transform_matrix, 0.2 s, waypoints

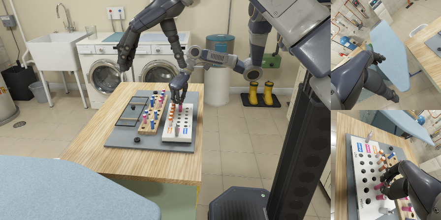R 418 -156 102, 0 0 -100, 61 79 0, 8, tips 15 36 124, 24 58 126, 6 59 125, -10 42 56, -22 42 51. L 420 362 471, 0 0 -100, -100 0 0, 96, tips 15 12 123, 21 -106 124, 4 -106 125, -13 -107 122, -28 -104 102. Base. Camera 321 816 627, 15 -85 -50, -99 -15 -5
right matrix: -0.789 0.615 -0.001 0.418 0.615 0.789 -0.001 -0.156 0.001 -0.001 -1.000 0.102; gripper: 0.008; thumb: 0.015 0.036 0.124; index: 0.024 0.058 0.126; middle: 0.006 0.059 0.125; ring: -0.010 0.042 0.056; little: -0.022 0.042 0.051
left matrix: 0.000 -1.000 -0.003 0.420 -1.000 0.000 -0.002 0.362 0.002 0.003 -1.000 0.471; gripper: 0.096; thumb: 0.015 0.012 0.123; index: 0.021 -0.106 0.124; middle: 0.004 -0.106 0.125; ring: -0.013 -0.107 0.122; little: -0.028 -0.104 0.102
base: 0.000 0.000 0.000

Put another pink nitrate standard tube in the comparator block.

right matrix: -0.789 0.615 -0.001 0.417 0.615 0.789 -0.001 -0.156 0.000 -0.001 -1.000 0.100; gripper: 0.000; thumb: 0.017 0.047 0.121; index: 0.023 0.052 0.124; middle: 0.006 0.054 0.122
left matrix: 0.000 -1.000 -0.002 0.420 -1.000 0.000 -0.001 0.362 0.001 0.002 -1.000 0.471
